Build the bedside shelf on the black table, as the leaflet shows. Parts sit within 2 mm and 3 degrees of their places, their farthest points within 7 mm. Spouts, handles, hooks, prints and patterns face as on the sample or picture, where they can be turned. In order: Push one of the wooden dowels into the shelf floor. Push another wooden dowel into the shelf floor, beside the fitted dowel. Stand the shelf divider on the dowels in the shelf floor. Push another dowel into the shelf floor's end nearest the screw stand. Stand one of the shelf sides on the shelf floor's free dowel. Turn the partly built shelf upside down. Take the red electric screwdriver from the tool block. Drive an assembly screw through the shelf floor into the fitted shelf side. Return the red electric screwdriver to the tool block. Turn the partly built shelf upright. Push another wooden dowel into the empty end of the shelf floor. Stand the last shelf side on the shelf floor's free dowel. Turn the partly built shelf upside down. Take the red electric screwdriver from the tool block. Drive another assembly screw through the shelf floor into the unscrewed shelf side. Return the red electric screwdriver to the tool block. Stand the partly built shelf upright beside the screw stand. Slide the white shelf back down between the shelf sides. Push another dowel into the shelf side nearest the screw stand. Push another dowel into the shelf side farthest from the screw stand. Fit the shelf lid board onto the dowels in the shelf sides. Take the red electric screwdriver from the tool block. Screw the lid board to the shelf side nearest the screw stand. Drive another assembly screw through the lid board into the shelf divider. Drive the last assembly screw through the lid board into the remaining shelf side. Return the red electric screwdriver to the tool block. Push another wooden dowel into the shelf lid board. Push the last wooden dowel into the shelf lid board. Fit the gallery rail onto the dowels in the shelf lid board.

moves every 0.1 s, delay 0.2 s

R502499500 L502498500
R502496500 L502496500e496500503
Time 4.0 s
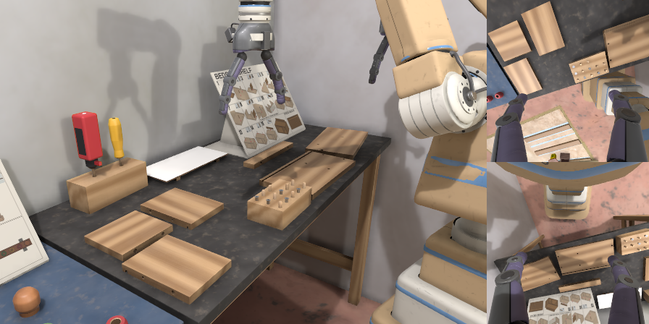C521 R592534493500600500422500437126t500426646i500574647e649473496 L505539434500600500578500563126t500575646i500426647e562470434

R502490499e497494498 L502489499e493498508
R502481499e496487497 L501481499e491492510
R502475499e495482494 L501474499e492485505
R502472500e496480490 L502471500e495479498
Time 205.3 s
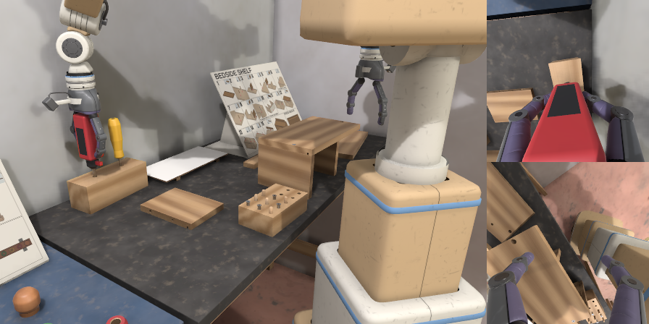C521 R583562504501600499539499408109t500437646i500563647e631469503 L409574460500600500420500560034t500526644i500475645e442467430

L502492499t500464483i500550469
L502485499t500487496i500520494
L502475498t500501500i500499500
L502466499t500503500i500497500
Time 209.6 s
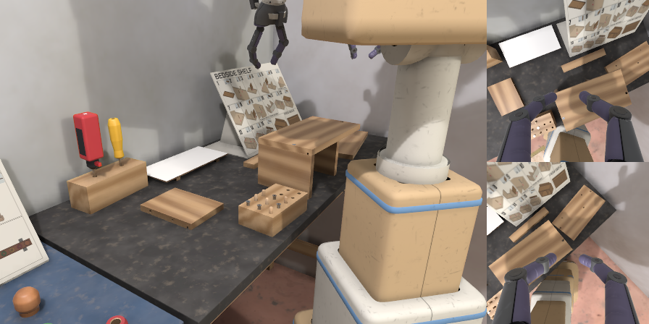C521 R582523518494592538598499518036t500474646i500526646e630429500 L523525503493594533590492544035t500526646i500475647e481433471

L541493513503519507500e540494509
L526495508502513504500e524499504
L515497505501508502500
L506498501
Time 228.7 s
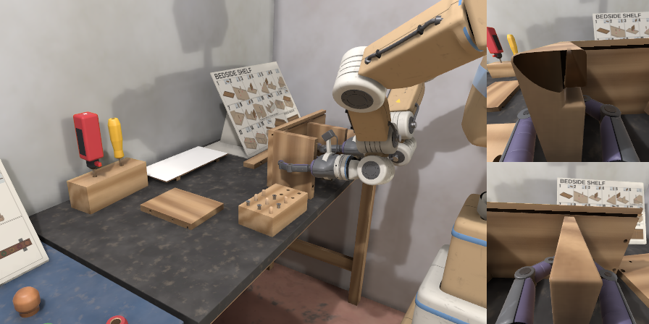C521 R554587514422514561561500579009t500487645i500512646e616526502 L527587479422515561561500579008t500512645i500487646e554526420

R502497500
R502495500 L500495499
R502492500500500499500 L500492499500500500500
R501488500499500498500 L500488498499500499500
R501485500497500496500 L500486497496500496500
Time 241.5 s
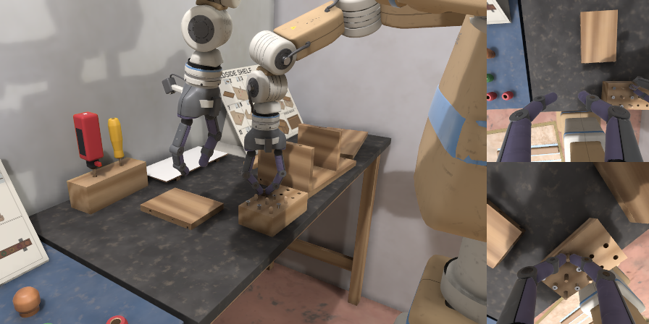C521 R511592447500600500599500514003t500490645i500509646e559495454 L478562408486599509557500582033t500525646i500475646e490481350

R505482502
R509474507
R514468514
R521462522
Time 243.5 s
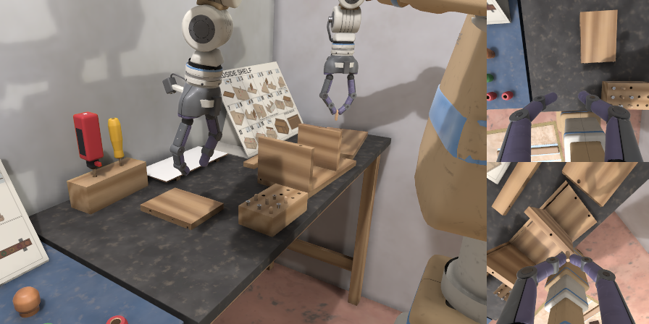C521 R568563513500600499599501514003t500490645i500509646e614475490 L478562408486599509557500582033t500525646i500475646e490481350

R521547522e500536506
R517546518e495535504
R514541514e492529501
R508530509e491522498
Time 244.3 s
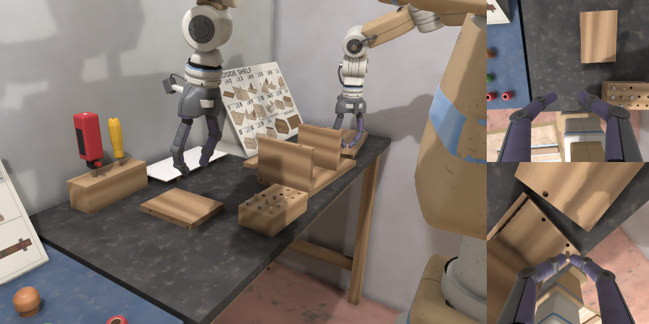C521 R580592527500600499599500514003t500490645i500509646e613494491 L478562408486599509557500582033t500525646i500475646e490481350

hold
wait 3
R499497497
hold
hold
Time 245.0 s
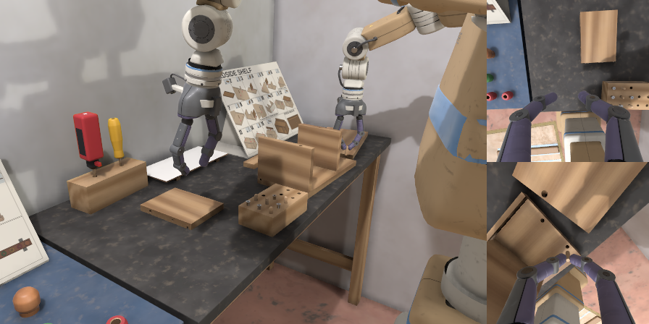C521 R579592527500600500599500514003t500490645i500509646e613495491 L478562408486599509557500582033t500525646i500475646e490481350

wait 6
R501499499
R501500499
R501501500
R501502501
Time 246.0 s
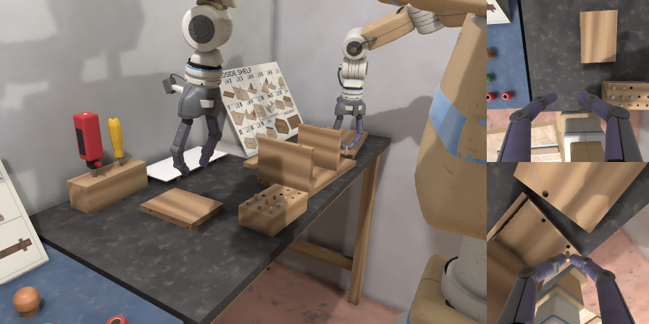C521 R579593527500600500599500513003t500490645i500509646e612495491 L478562408486599509557500582033t500525646i500475646e490481350

R501504501
R500504501
R500503500
R501503498
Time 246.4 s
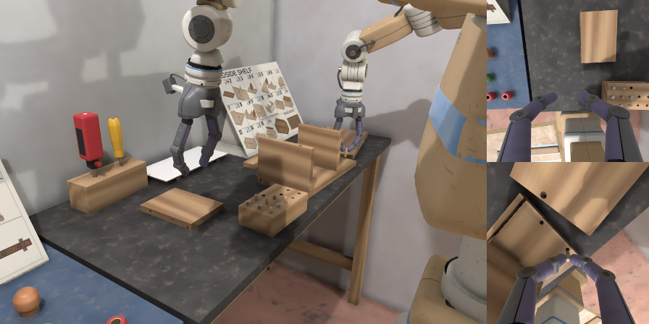C521 R579595528500600500599500514003t500490645i500509646e611497491 L478562408486599509557500582033t500525646i500475646e490481350

R501503498
R501502498
hold
hold
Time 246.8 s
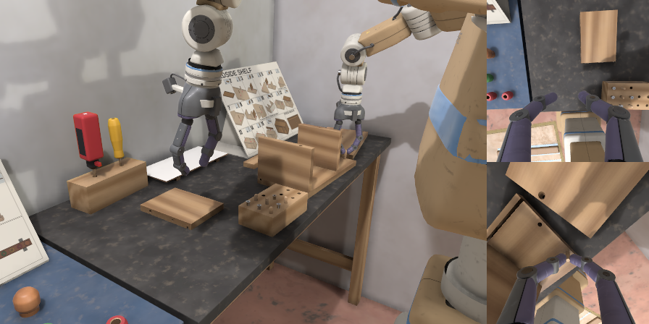C521 R579597528500600500599500513003t500490645i500509646e610498491 L478562408486599509557500582033t500525646i500475646e490481350

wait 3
Rt500505498i500493497
R500498498t500501500i500500501
R500497498t500498500i500502500
Rt500496500i500504500
R500497498t500493500i500507500
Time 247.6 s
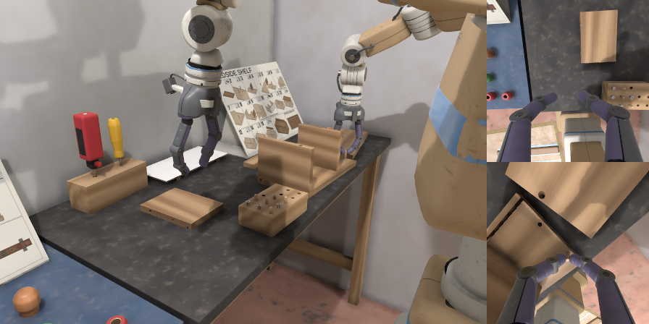C521 R579597528500600500599500513005t500489646i500510647e610498491 L478562408486599509557500583033t500525646i500475646e490481350

R500496498t500493500i500507500
R500494498t500496500i500505500
R501493498i500502500
R499491498
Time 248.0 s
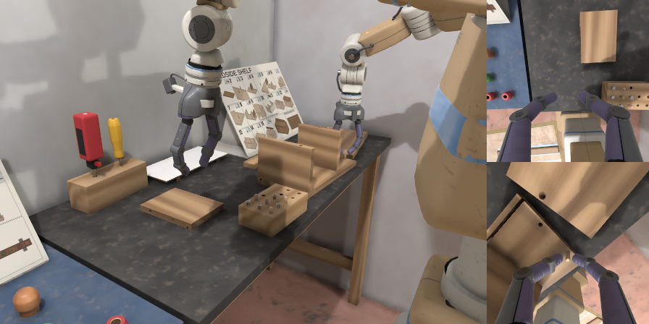C521 R579596528500600500599500513018t500482646i500517646e610497491 L478562408486599509557500582033t500525646i500475646e490481350

R496490498
R494491497
R493494497
R493496497
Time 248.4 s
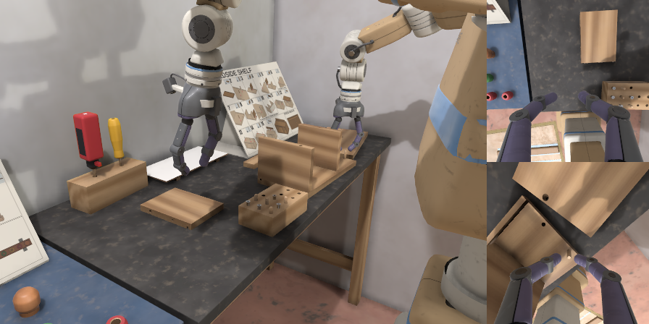C521 R578593528500600500599500514020t500481646i500518646e609496491 L478562408486599509557500582033t500525646i500475646e490481350

R495497497
hold
hold
hold
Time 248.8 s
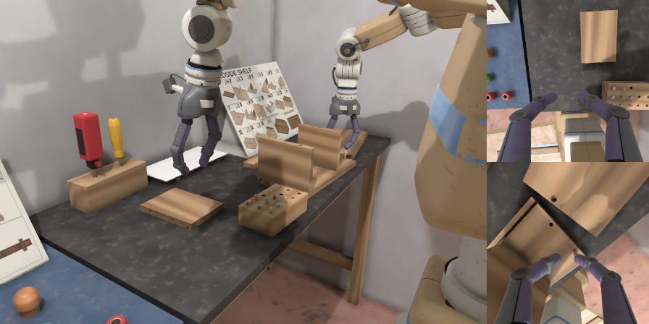C521 R575592528500600500599500513020t500481646i500518646e607496490 L478562408486599509557500583033t500525646i500475646e490481350

R501499498
R500501498
R500503498
R501504498
R501506497
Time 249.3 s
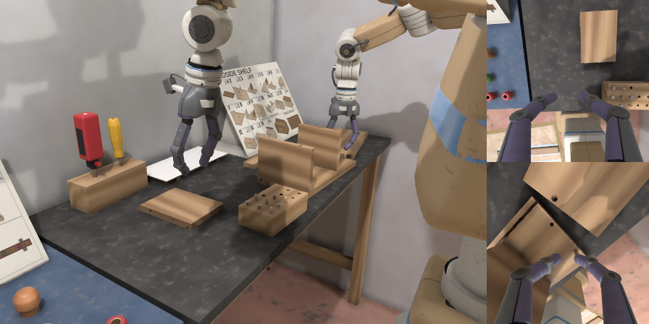C521 R575593528500600500599500513020t500481646i500517646e607496490 L478562408486599509557500582033t500525646i500475646e490481350

R501509497i500501501
R500511498
R500512497i500502503
R499513497500500501500i500503504
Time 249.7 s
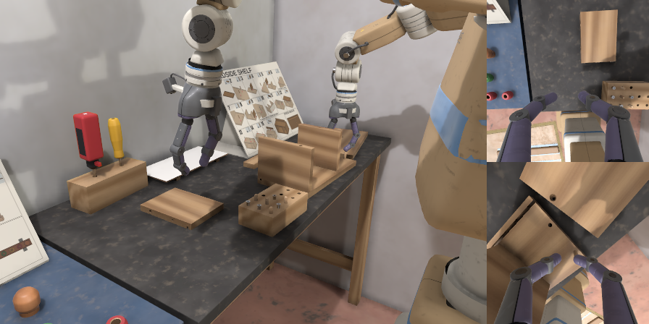C521 R576595528501600500599499513018t500481646i500516644e606498490 L478561408486599510556500583033t500525646i500475646e490481350

R499514497i500504505
hold
R498512497i500505506
Ri500506507
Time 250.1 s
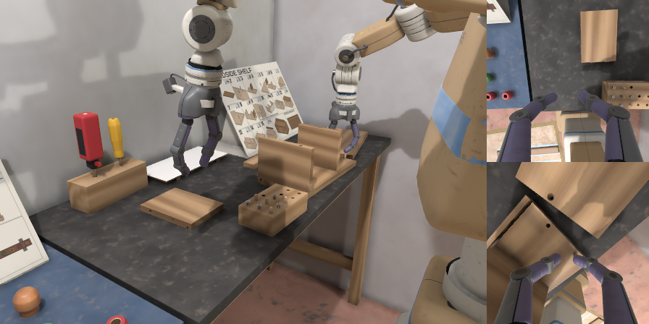C521 R576596528501600501599499513018t500481646i500516643e605499490 L478562408486599510557500582033t500525646i500475646e491481350

Ri500506508
R499512497i500507508
Ri500507508
R499512497i500508508 L500499500500499500500t500506500i500494500
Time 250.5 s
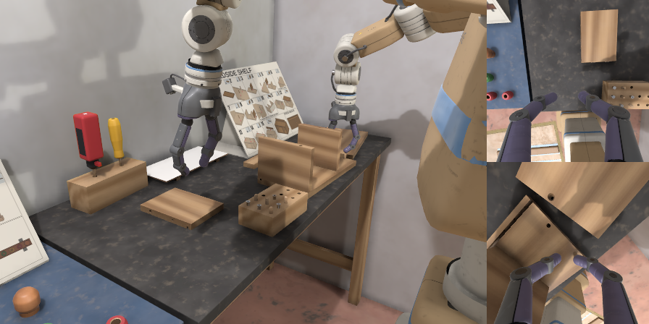C521 R576596528501600501599498513018t500481646i500516644e604499489 L478562408486599510557500582033t500525646i500475646e491481350

R499509497 L500500500500496500500t500518500i500482500
R500505497i500509507 L500502499501491499500t500529500i500471500e500497499
R501500498i500509506 L500504497502483498500t500536500i500464500e500495499
R502494498 L500506494503476497500t500531500i500465499e499495498
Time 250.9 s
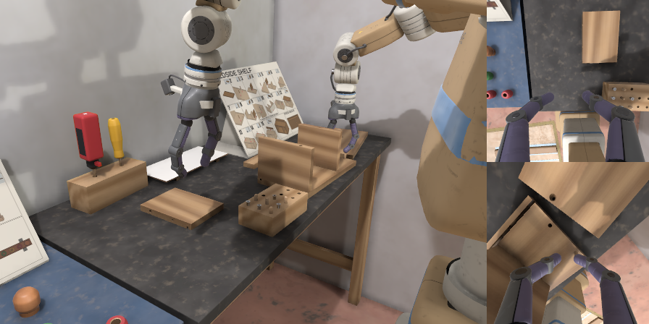C521 R575595528501600501599499513020t500481646i500518647e604498490 L477562408486599509551499586063t500541646i500461647e491481350

R502486498 L500508493503469496500i500477499e499498498
R502479498i500505501 L500509491504465495500t500510499e499503500
R501476497i500496496 L499510490504462495500e497510499
R500479497i500493495 L498511490503462496500i500499500e498509500
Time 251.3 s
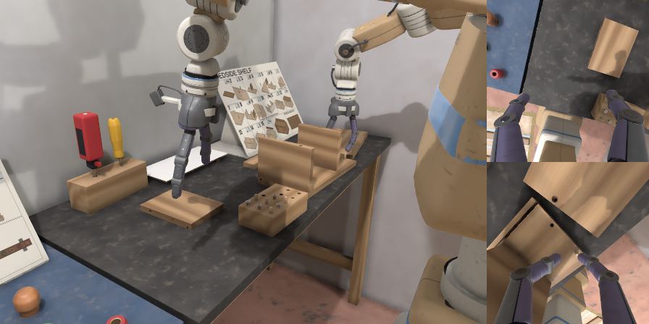C521 R575590528500600500599500513027t500481646i500525652e608495491 L477567406488599508505493600126t500573646i500426646e490480349

R501486497 L497512490503461496500t500501500e498511500
R501493498 L498511492503463496500e497510499
R501496498 L498512491503462496500e498510499
L498512491502461496500
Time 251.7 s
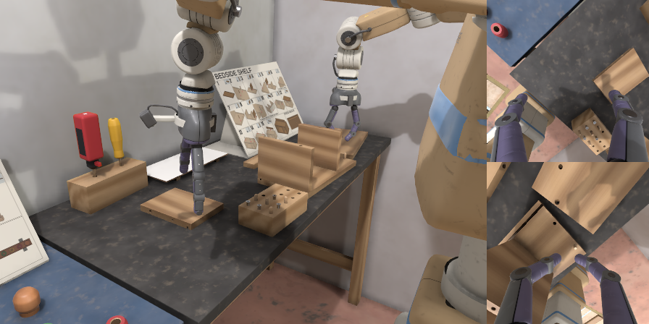C521 R575585528500600500599500513020t500481646i500518647e610491491 L476571403490599506457490590126t500575646i500426646e488484348

L498512491502461496500e498511501
L498511491502462497500e499510500
L498511491502462497500e499512499
L499512491501462497500e500512502
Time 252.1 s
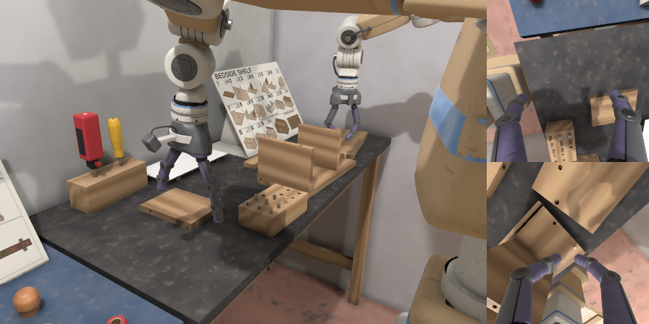C521 R575585528500600500599500513020t500481646i500518647e609491491 L475577400493600504416491554126t500575646i500426646e487487346

L499511491501461497500e500509502
L499512491501462497500
L498511492501462497500
L498511491500462498500e502510502
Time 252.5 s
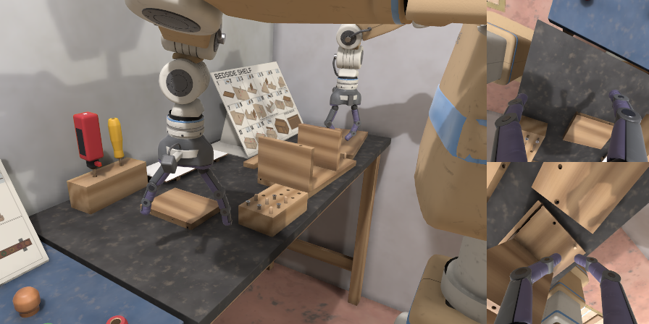C521 R575585528500600500599500513020t500481646i500518647e610491491 L474583396496600503400496494126t500575646i500426646e486492345

L498511491500461498500
L499511492500462498500
L499511492500465498500e502510502
L499509492500468498500e501507503
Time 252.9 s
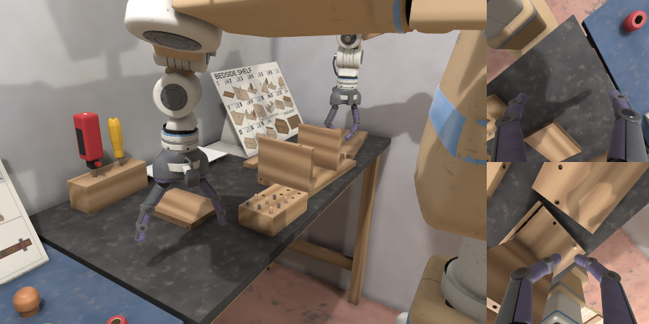C521 R575585528500600500599500513020t500481646i500518647e610491491 L473587394498600501415498448126t500575646i500426646e485497345

L499507493500474499500
L500505494500481499500
L500502496500489500500
hold
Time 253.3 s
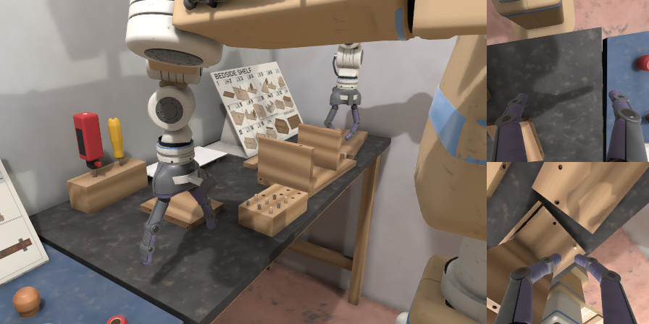C521 R575585528500600500599500513020t500481646i500518647e610491491 L472591392500600500443500418126t500575646i500426646e485500344

L501499498500500500500
hold
hold
B504496500
B511488500
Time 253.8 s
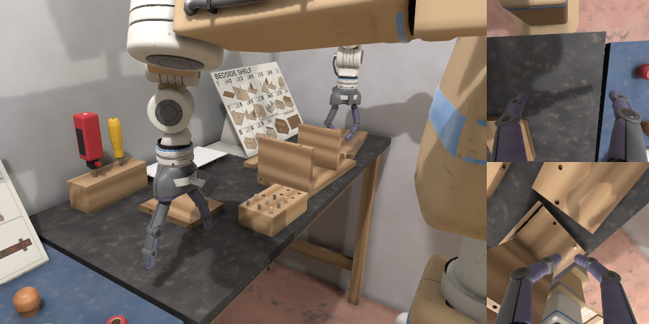C521 R575585528500600500599500513020t500481646i500518647e610491491 L472591392500600500444500417126t500575646i500426646e485500344

B519479500
B526472500
B532465500
B536460500
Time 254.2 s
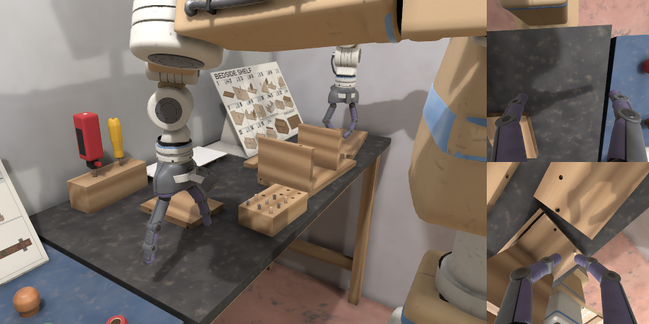C521 R574585535500600500599500513020t500481646i500518647e607491501 L471591399500600500444500417126t500575646i500426646e484500355

B539457501
R501498498 B541456501
B540457500
B537460500
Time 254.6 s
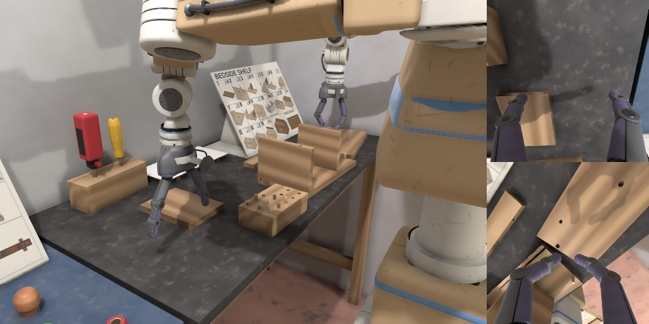C521 R570585558500600500599500513020t500481646i500518647e604491525 L468591422500600500444500417126t500575646i500426646e480500378

B532465500
B525472500
B519479500
B511488500
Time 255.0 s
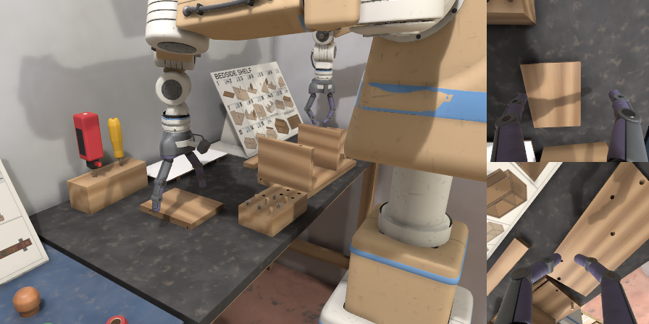C521 R567585580500600500599500513020t500481646i500518647e601491545 L464592444500600500444500417126t500575646i500426646e477500397

hold
hold
hold
hold
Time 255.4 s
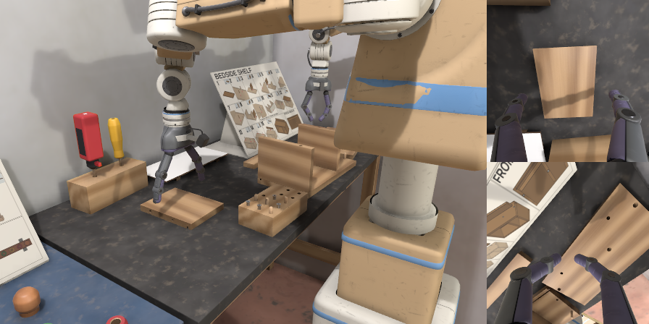C521 R566585586500600500599500513020t500481646i500518647e601491549 L463591449500600500444500417126t500575646i500426646e476500401

hold
hold
hold
hold
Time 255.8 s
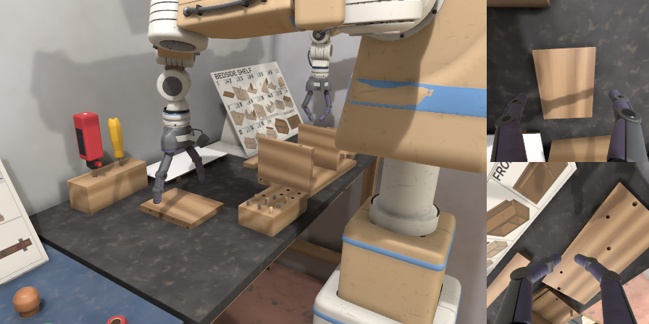C521 R566585586500600500599500513020t500481646i500518647e600491549 L463591449500600500444500417126t500575646i500426646e476500402

L501499499
L501501501
L501502502
L502501501
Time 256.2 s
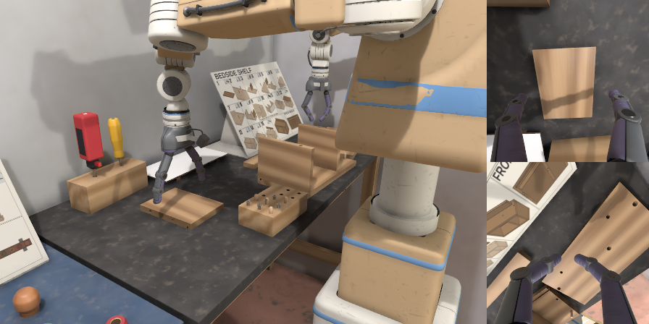C521 R566585586500600500599500513020t500481646i500518647e600491549 L463592449500600500444500417126t500575646i500426646e477500402

L501500500
hold
hold
hold
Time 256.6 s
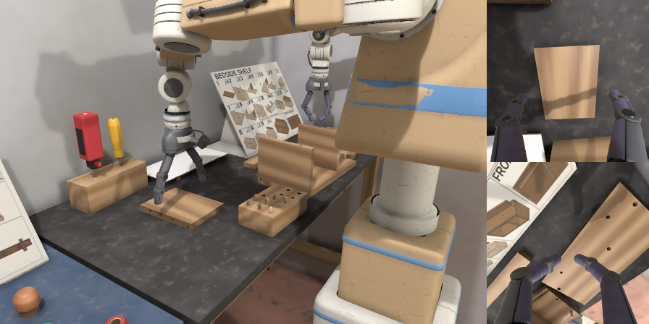C521 R566585586500600500599500513020t500481646i500518647e600491549 L463593451500600500444500417126t500575646i500426646e478501404

L501502497
L501507497
L500512498
L500516498
L500516498
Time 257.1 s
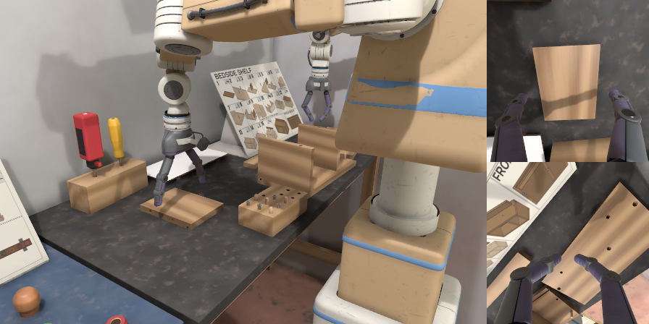C521 R566585586500600500599500513020t500481646i500518647e600491549 L463595450500600500444500417126t500575646i500426646e479503404

L501516498t500495500i500506500
L501511498
L501507498t500495500i500505500
Lt500496500i500505500
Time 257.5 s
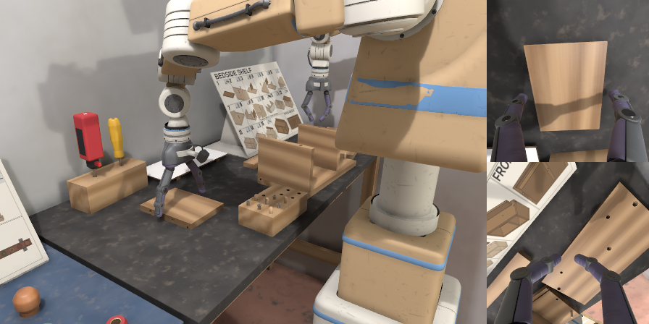C521 R566585586500600500599500513020t500481646i500518647e600491549 L463602451500600500444500417126t500572646i500429647e481508406

L501500498t500496500i500505500
Li500505500
Lt500501500i500501500
Lt500495502i500510502
